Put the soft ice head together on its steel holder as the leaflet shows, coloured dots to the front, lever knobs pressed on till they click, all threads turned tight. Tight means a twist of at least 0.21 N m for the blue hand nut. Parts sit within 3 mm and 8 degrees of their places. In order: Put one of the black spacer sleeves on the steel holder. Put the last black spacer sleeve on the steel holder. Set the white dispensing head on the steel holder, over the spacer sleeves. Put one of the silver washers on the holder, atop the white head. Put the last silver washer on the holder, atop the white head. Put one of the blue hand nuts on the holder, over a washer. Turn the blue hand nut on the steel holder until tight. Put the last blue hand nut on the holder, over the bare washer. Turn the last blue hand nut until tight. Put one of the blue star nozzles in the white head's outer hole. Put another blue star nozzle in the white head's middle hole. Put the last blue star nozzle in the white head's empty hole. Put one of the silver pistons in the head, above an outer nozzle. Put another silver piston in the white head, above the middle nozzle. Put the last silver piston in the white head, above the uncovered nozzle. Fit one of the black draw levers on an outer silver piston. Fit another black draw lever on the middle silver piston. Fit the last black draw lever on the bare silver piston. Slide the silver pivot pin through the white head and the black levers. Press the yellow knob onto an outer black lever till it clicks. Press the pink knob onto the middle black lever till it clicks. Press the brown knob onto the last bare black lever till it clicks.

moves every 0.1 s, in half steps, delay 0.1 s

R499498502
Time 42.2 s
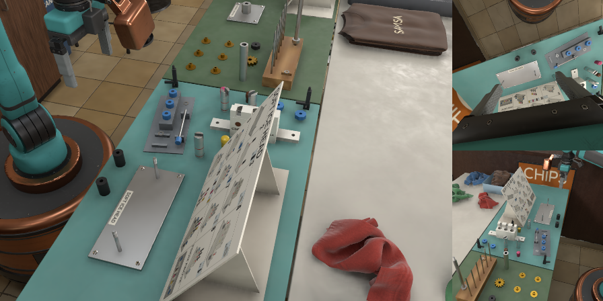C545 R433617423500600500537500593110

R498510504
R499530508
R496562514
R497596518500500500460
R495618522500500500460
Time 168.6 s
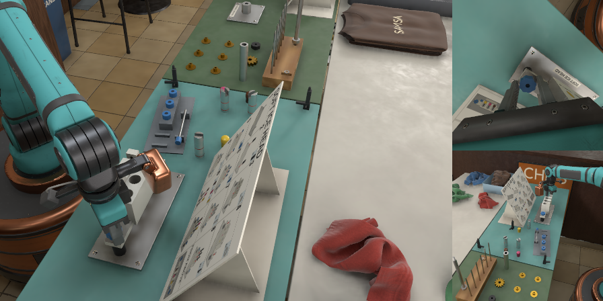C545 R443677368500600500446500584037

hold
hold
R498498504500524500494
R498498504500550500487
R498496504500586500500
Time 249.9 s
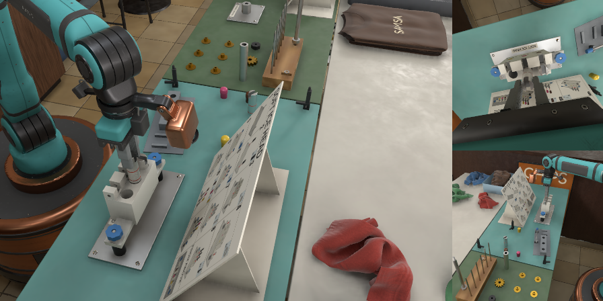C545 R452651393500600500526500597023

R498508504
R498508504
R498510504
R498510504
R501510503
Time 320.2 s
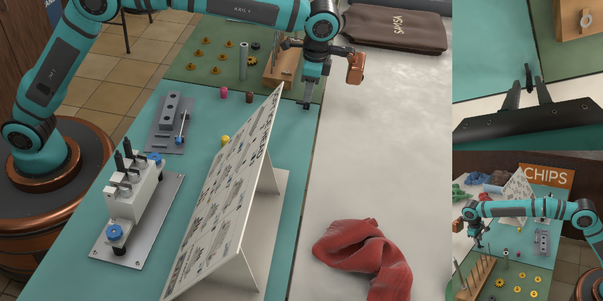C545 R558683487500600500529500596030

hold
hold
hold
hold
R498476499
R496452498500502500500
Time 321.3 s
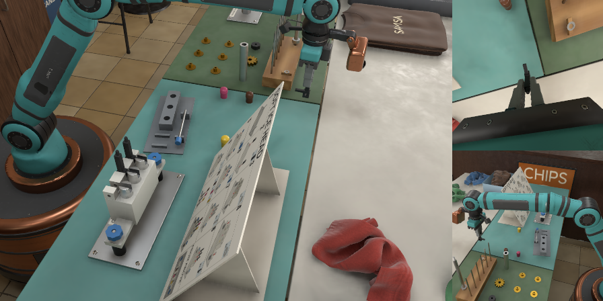C545 R555668484500600500538500593012

R417412425500564500500
R416414427500564500500
R417416425499564502500
R415416425499564502500
R414424422499566502500
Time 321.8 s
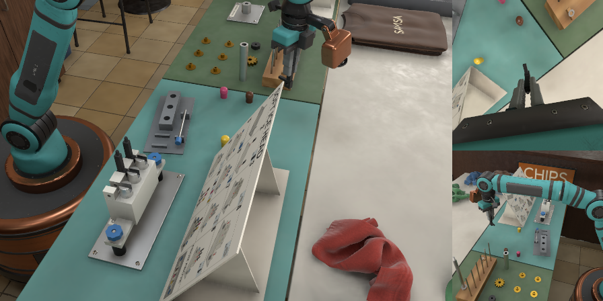C545 R538650469501600500575499566011

R407440417500570500500
R402458413500574500500
R398474409500578500500
R398478409499580502500
R396482408499580502500
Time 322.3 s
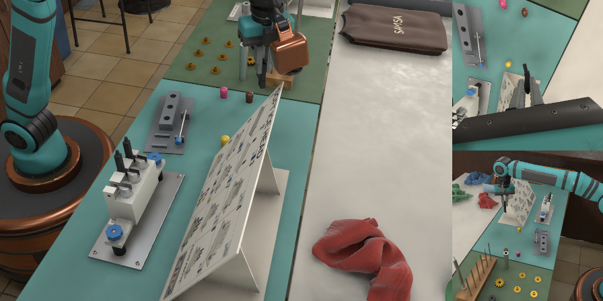C545 R518638452501600500598499520011

R398484409499580502500
R396484408499578502500
R398484409499578502500
R396484408499580502500
R396484408497580501500
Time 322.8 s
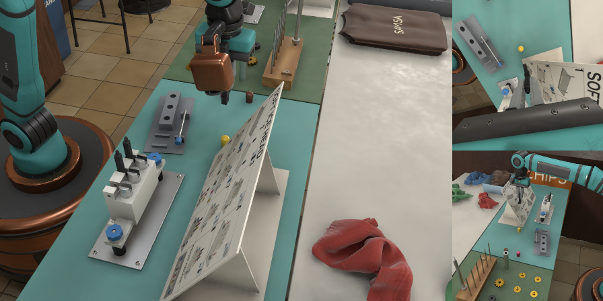C545 R497635432500600501592500462011

R396484408497580501500
R398484409499580502500
R397482410499580502500
R398484409499580502500
R398484409499580502500
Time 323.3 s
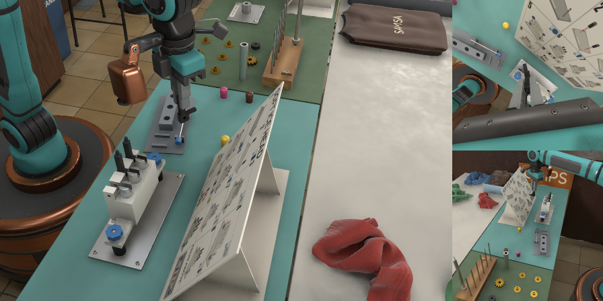C545 R475632413500600500555500416011

R398484409499580502500
R399486411499578502500
R403492415497574501500
R418516428497562501500
R433546443499550502500
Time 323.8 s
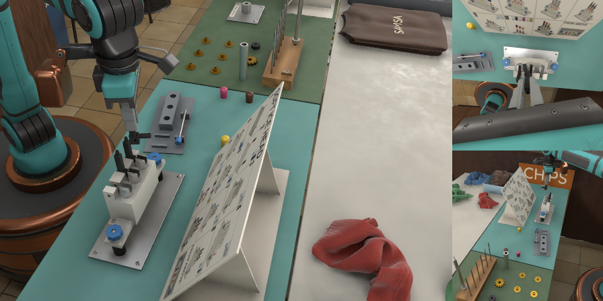C545 R453630394500600500500500400011

R455572463499534502500
R471580477499522502500
R485568489498512499500
R491548496
R496526500
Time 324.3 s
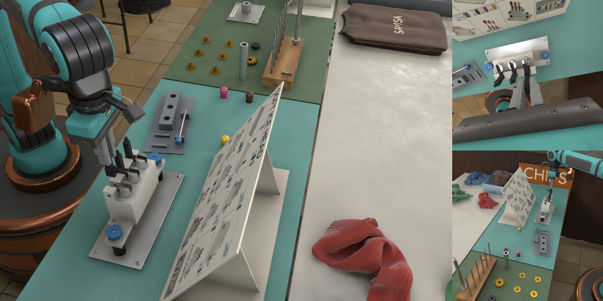C545 R444643385499600500474500403011

hold
hold
hold
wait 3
R499496506
hold
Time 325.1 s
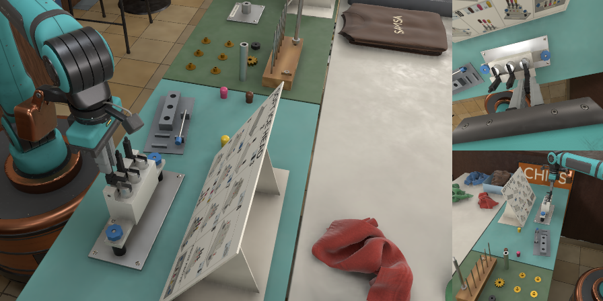C545 R443647385500600500473500404011

hold
hold
hold
R499498502503500497500
R497500501508500492500
R496502498514500487500
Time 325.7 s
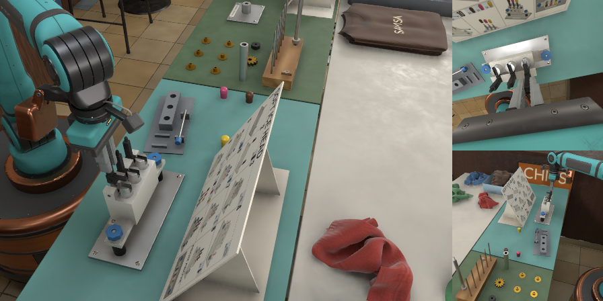C545 R443647386501600501473501404011

R496504498516500483500
R496504498514500487500
R498506499
R498504499
R498502499
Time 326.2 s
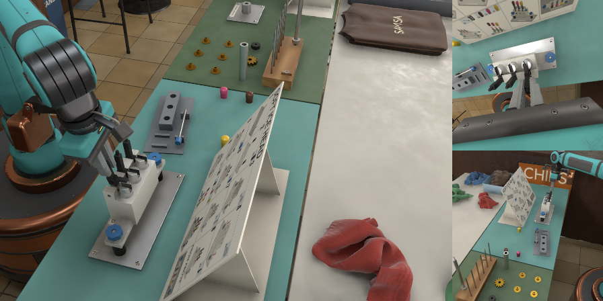C545 R443648385509599510474512404011

R497500497
R495500496
R496500498494500499500
R497502503489502500500
R498504506483502499500
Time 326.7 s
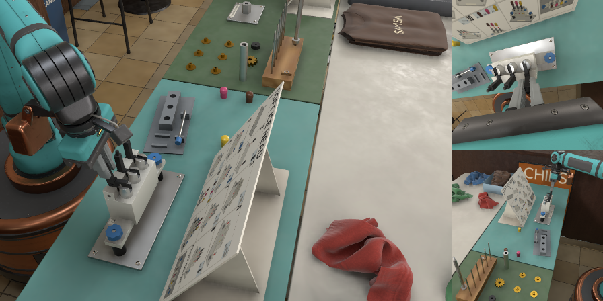C545 R443649384510599509474512404011

R499504508484502497500
R498506510484500497500
R498506510486500498500
R499506508488500497500
R499508506493500495500
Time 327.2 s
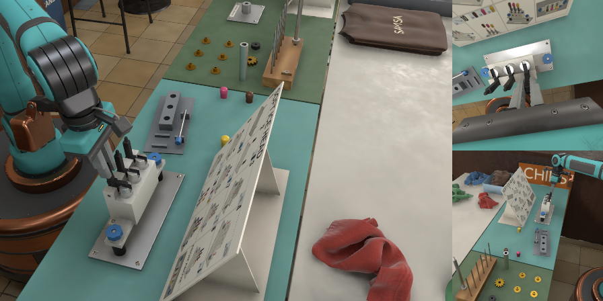C545 R442651385511599498473501404011

R498506506
R497508503
R496504505
R494502504
R491498505
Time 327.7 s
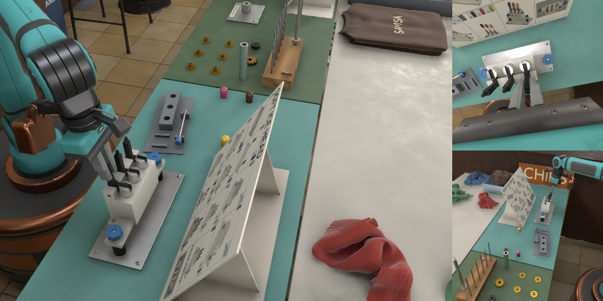C545 R442653386513599496473500404011

R491498505
R494498504500500504500
R498502504502500510500
R504504502503500514500
R506504502504500515500
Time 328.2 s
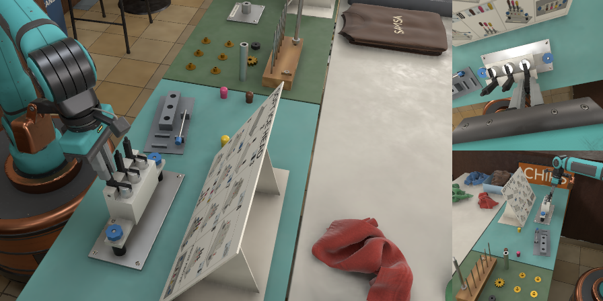C545 R442653386511599496473499404011

R506504501504500515500
R506502501504500515500
R506502501503500512500
hold
hold
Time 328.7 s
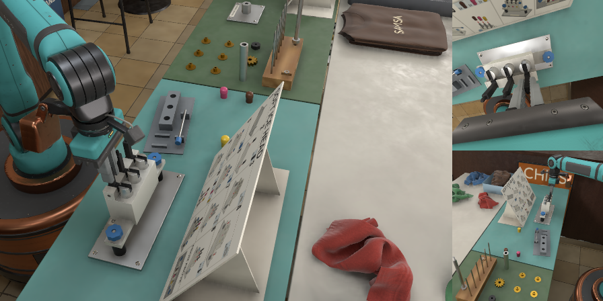C545 R443654386500600500473500404011

hold
R501500503500500500515
hold
hold
hold
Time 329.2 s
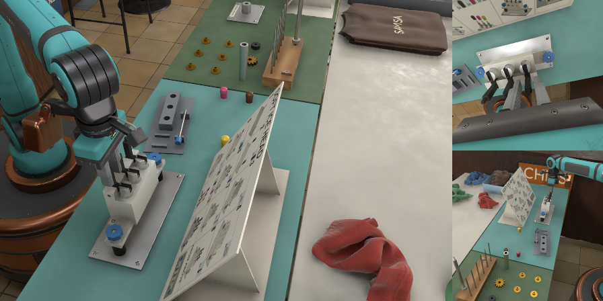C545 R443654386499600500473500404026

R497496503
hold
hold
hold
R499476502
R500454504
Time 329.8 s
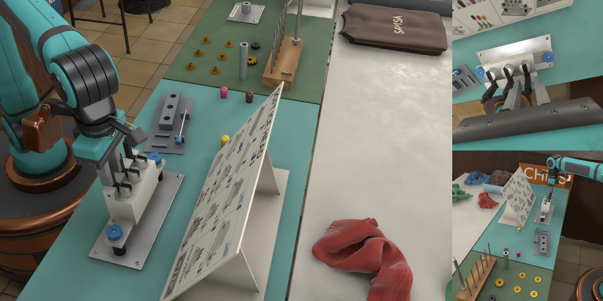C545 R443654386499600500473500404026

R502430512499494497500
R508420523499484497500
R515436546500464500500
R527460570500444500504
R535484591500428500500
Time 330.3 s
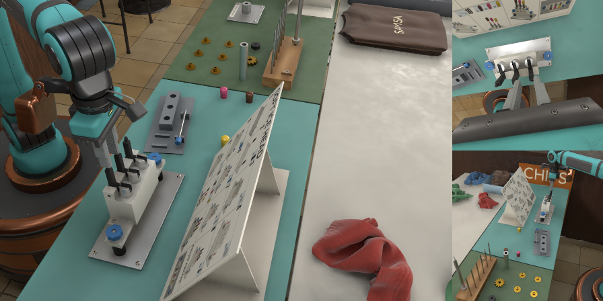C545 R444642389500600500481500402026

R540494604498418499500
R541502609497412501500
R542510611497410501500
R543530609497410501500
R542546611497412501500
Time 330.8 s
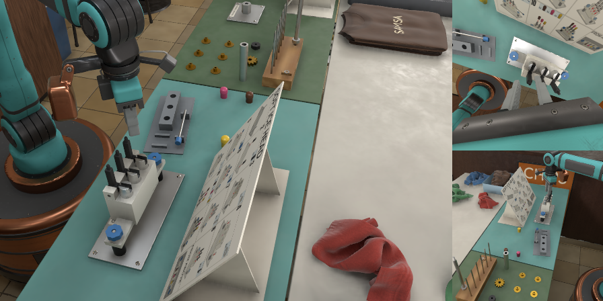C545 R453641409499600498539499408030

R542560611497412503500
R543566609495412502500
R540568606494414504500
R538574601494420504500
R532590583496434505500
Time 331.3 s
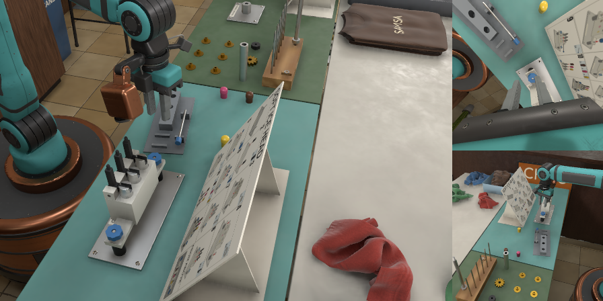C545 R463654432499600495587498451030

R525604565497448503500
R516608544497464501500
R509598530500476500500
R505574519500486500500
R502550512500492500500
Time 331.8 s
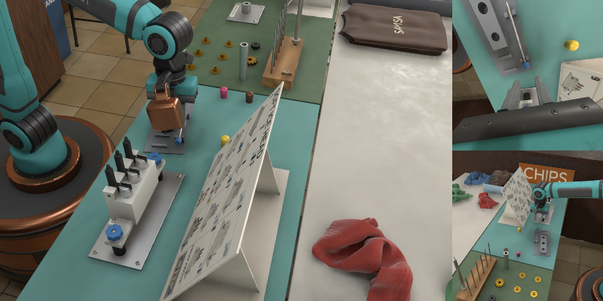C545 R468674445499600491599500487030

R501526507
hold
hold
R497498501
hold
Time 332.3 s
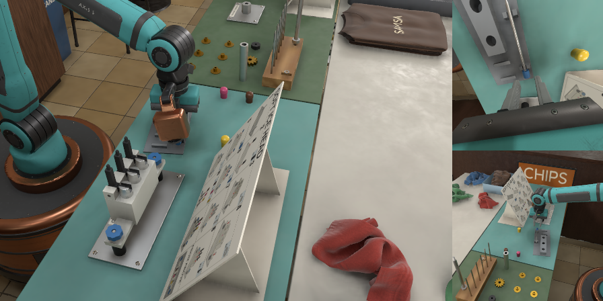C545 R469681446499600491600500491030

hold
hold
hold
R498498499
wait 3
R497512501
R497526501
R497538501
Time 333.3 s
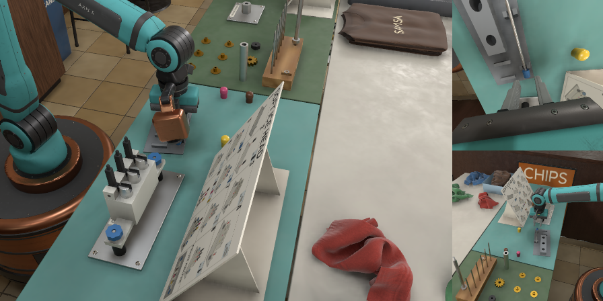C545 R469682446499600491600500491030

R500540500
R497534501
R497524501
R497512501
hold
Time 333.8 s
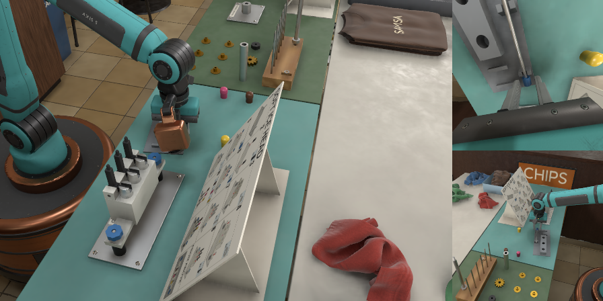C545 R468690446499600491600500491030

hold
hold
R500498500500500500470
hold
hold
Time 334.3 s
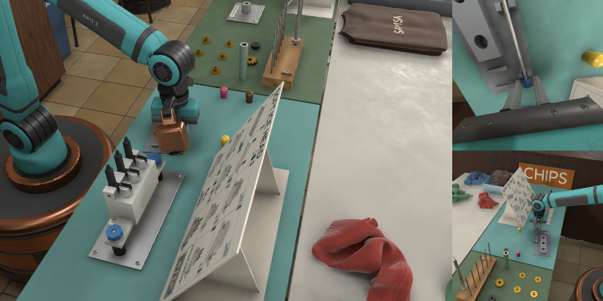C545 R468690446499600491600500491015

hold
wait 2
R497478501
R498452499
R494416493
R492388483
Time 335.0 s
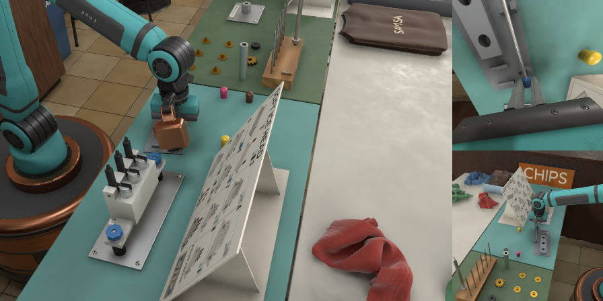C545 R468686446499600491600500491015

R485374468503502499500
R481374453
R476384433503504499500
R471394420502504501500
R465404409502506501500
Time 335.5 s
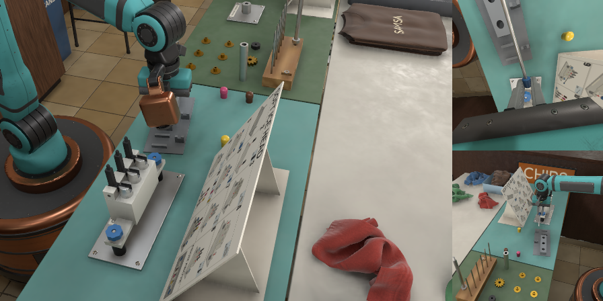C545 R465661437500600493599499489015

R462412401504506502500
R461418397502506501500
R459424391502506501500
R457440386500506500500
R455460381500506500500
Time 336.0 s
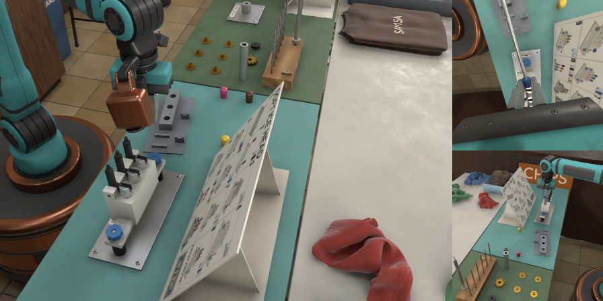C545 R457644415499600495599500485015

R453480376500506500500
R453492371500506500500
R453496371500506500500
R453498371497506501500
R453500371497506501500
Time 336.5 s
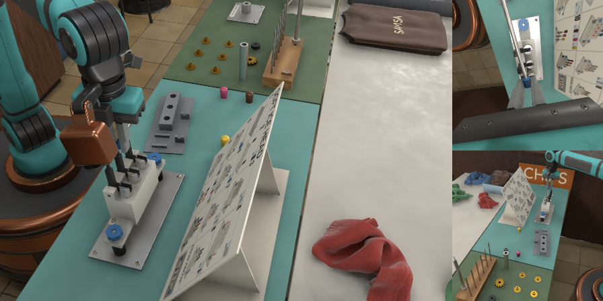C545 R447640388500600496598500481015

R452502373497508501500
R453504371496508500500
R452506373495506502500
R455512376495506502500
R457522386495506502500
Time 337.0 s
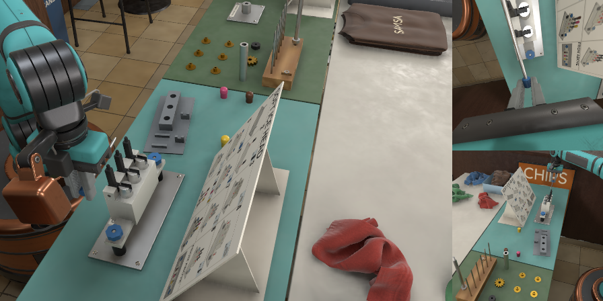C545 R437641361499600495597500476015

R467548410
R476574440496504500500
R485594468
R493596486
R497576497
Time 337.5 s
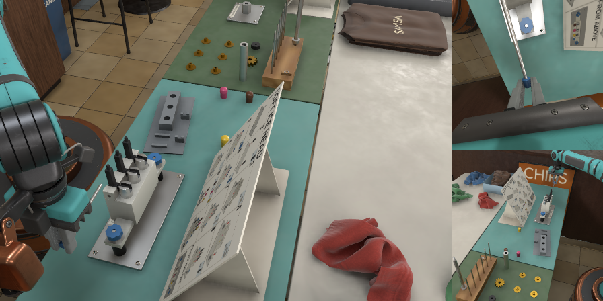C545 R431655345498600492596500473015

R500552500
R499526502
hold
hold
hold
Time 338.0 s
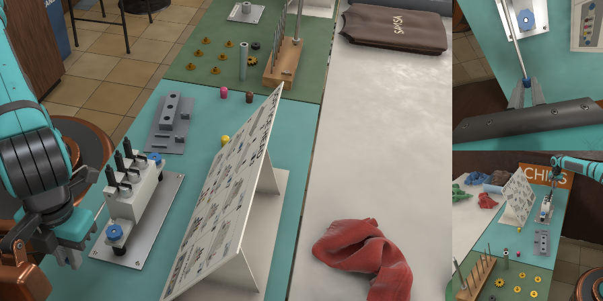C545 R431664345498600492596500473015

hold
hold
hold
R500496504
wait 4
R500496504
R501496509
R503496512
R503496514
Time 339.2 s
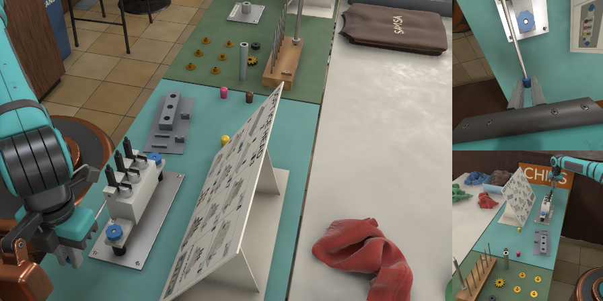C545 R431664345498600492596500473015

R503496514
R501496513
R502496512
R502498512
R502498512
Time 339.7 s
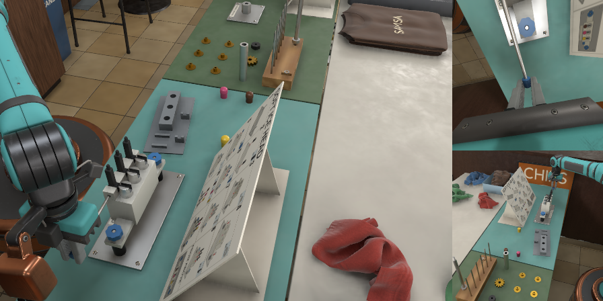C545 R432664347498600492596500473015

R500498511
R500496511
R501496513
R503496514
R504496517
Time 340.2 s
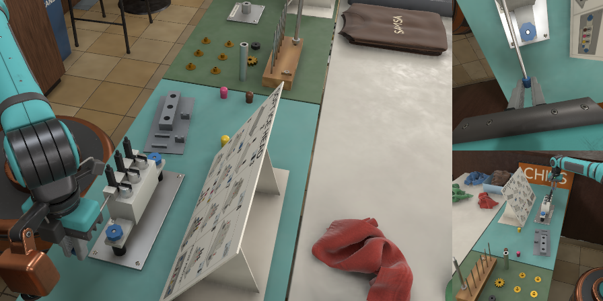C545 R432664349498600492596500473015

R504496517
R502498516
R502498516
R502498516
R504496517
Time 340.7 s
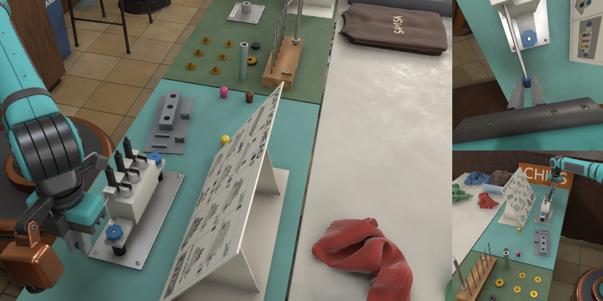C545 R433664352498600492596500473015

R504496517
R504496517
R502496516
R502496516
R502496516
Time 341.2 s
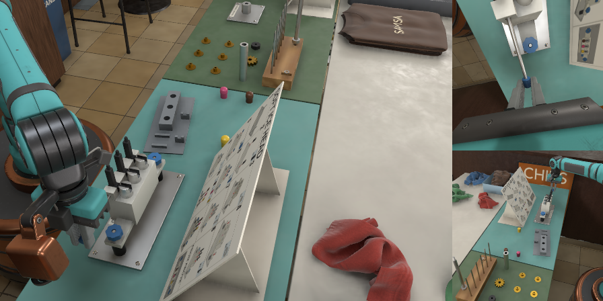C545 R434664355498600492596500473015

R502498516
R502498516
R502498516
R504496517
R504496517
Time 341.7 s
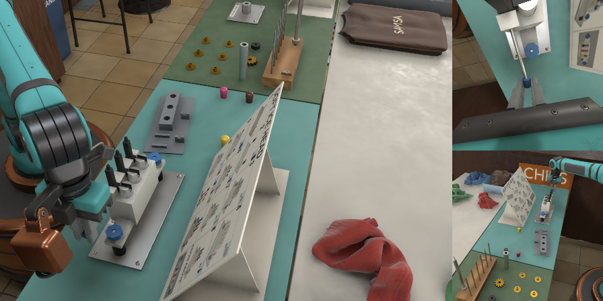C545 R435664358498600492596500473015

R504496517
R502496516
R502496516
R502496516
R504498517
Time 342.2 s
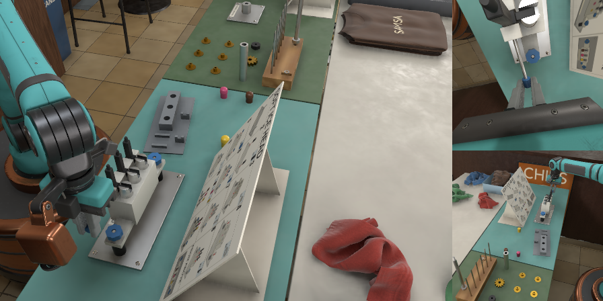C545 R436664361498600492596500473015

R504498517
R502498516
R502498516
R502498516
R503498514
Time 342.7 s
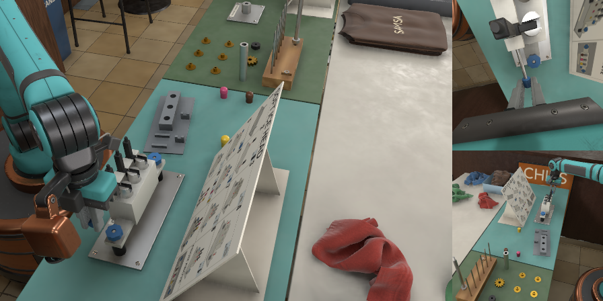C545 R437664364498600492596500473015

R503496514
R504496517
R504496517
R504496517
R502498516
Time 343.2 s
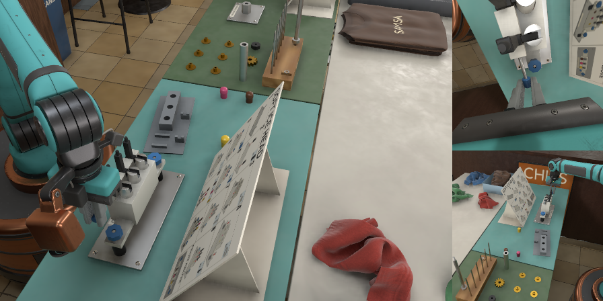C545 R437664367498600492596500473015

R502498516
R502498516
R504498517
R504498517
R502498516
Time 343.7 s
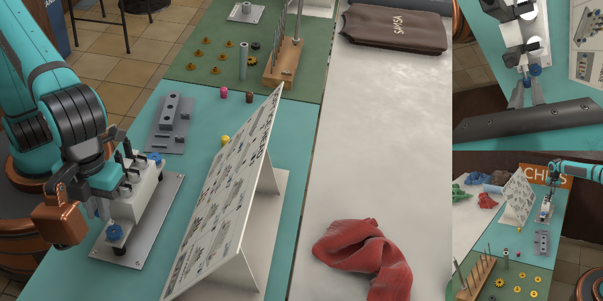C545 R438664370498600492596500473015

R502498516
R502498516
R504498517
R504498517
R502498516
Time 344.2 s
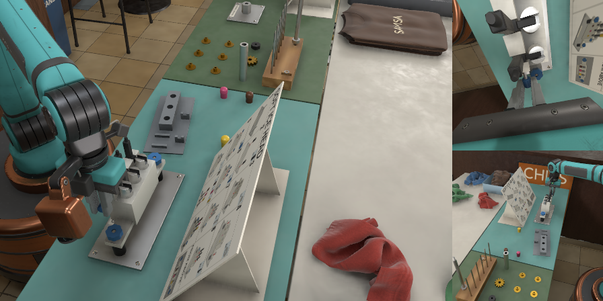C545 R439664373498600492596500473015

R502498516
R502498516
R502498516
R503498514
hold
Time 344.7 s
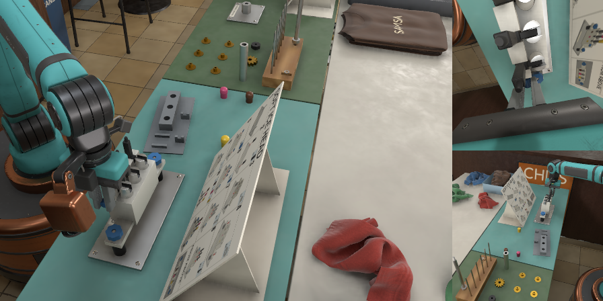C545 R440664376498600492596500473015

R499498506
hold
hold
R498498504500498500511
hold
hold
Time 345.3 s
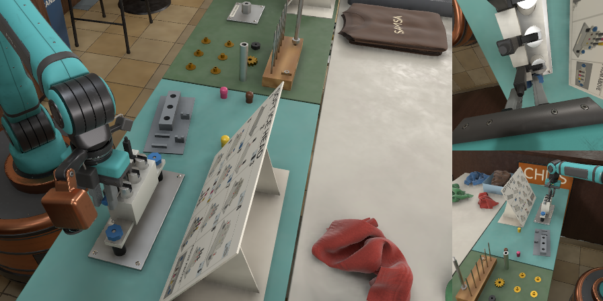C545 R440664377498600492596500473026

hold
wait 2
R499476502
R499454502
R500416504500498500500
R503394508499494502500
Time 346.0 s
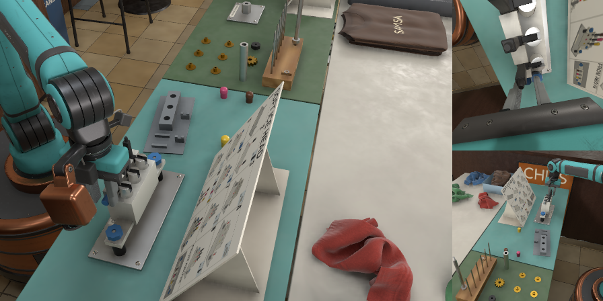C545 R440660377498600492596500473026

R511388515499482502500
R519402528501470503512
R530434541503452503500
R541464557505436504500
R550486567505422504500
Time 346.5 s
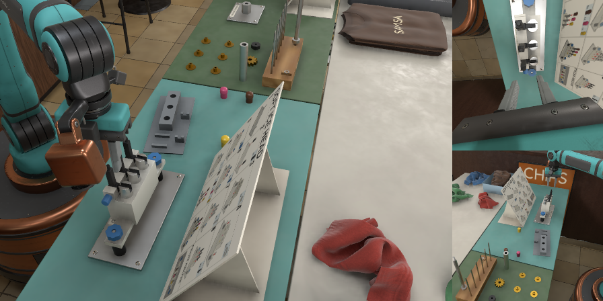C545 R444641381498600492600502493038

R554494573506416502500
R556498574506412502500
R556504574506412502500
R556512574506412502500
R555522576506412502500
